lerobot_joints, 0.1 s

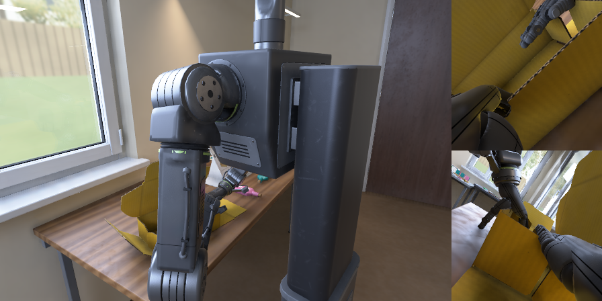R joints 54 45 -116 78 9 40 43, 366 -122 18, -8 50 -86, 18 86 48, 20, tips 39 92 59, 22 121 81, 3 127 89, -15 122 82, -33 103 71. L joints -9 17 -52 109 -28 -66 55, 319 24 13, 4 0 -100, -100 8 -4, 78, tips 13 6 104, 18 -86 105, 4 -85 105, -11 -86 102, -24 -85 87. Torso joints 811. Base. Camera -269 504 552, 63 -72 -29, -75 -66 -1
{"right_j1.pos": 54.1, "right_j2.pos": 44.8, "right_j3.pos": -116.1, "right_j4.pos": 77.9, "right_j5.pos": 8.7, "right_j6.pos": 39.6, "right_j7.pos": 43.4, "right_grip.pos": 24, "right_thumb_x.pos": 39.0, "right_thumb_y.pos": 91.7, "right_thumb_z.pos": 58.9, "right_index_x.pos": 22.2, "right_index_y.pos": 121.2, "right_index_z.pos": 80.9, "right_middle_x.pos": 3.3, "right_middle_y.pos": 126.6, "right_middle_z.pos": 88.7, "right_ring_x.pos": -14.8, "right_ring_y.pos": 122.4, "right_ring_z.pos": 81.5, "right_little_x.pos": -32.5, "right_little_y.pos": 103.1, "right_little_z.pos": 70.7, "left_j1.pos": -8.8, "left_j2.pos": 16.9, "left_j3.pos": -51.6, "left_j4.pos": 109.2, "left_j5.pos": -28.3, "left_j6.pos": -65.9, "left_j7.pos": 55.3, "left_grip.pos": 97, "left_thumb_x.pos": 12.7, "left_thumb_y.pos": 5.7, "left_thumb_z.pos": 104.1, "left_index_x.pos": 17.5, "left_index_y.pos": -85.7, "left_index_z.pos": 105.1, "left_middle_x.pos": 3.7, "left_middle_y.pos": -84.5, "left_middle_z.pos": 104.9, "left_ring_x.pos": -10.5, "left_ring_y.pos": -86.1, "left_ring_z.pos": 102.5, "left_little_x.pos": -23.5, "left_little_y.pos": -85.2, "left_little_z.pos": 87.3, "t1.pos": 811.0, "forward.pos": 0.0, "left.pos": 0.0, "turn_left.pos": 0.0}

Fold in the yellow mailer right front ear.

{"right_j1.pos": 53.1, "right_j2.pos": 44.0, "right_j3.pos": -116.1, "right_j4.pos": 76.9, "right_j5.pos": 8.7, "right_j6.pos": 39.1, "right_j7.pos": 42.8, "right_grip.pos": 31, "right_thumb_x.pos": 48.5, "right_thumb_y.pos": 85.6, "right_thumb_z.pos": 64.0, "right_index_x.pos": 22.2, "right_index_y.pos": 121.2, "right_index_z.pos": 80.6, "right_middle_x.pos": 3.3, "right_middle_y.pos": 128.9, "right_middle_z.pos": 85.2, "right_ring_x.pos": -14.8, "right_ring_y.pos": 123.4, "right_ring_z.pos": 80.7, "right_little_x.pos": -34.5, "right_little_y.pos": 100.0, "right_little_z.pos": 74.8, "left_j1.pos": -8.4, "left_j2.pos": 16.7, "left_j3.pos": -51.4, "left_j4.pos": 108.3, "left_j5.pos": -25.6, "left_j6.pos": -66.5, "left_j7.pos": 54.4, "left_grip.pos": 79, "left_thumb_x.pos": 12.8, "left_thumb_y.pos": 6.8, "left_thumb_z.pos": 104.1, "left_index_x.pos": 17.6, "left_index_y.pos": -86.5, "left_index_z.pos": 104.7, "left_middle_x.pos": 3.7, "left_middle_y.pos": -69.2, "left_middle_z.pos": 107.2, "left_ring_x.pos": -10.5, "left_ring_y.pos": -86.3, "left_ring_z.pos": 102.4, "left_little_x.pos": -23.8, "left_little_y.pos": -85.4, "left_little_z.pos": 87.6, "t1.pos": 809.0, "forward.pos": -0.1, "left.pos": 0.2, "turn_left.pos": 0.0}
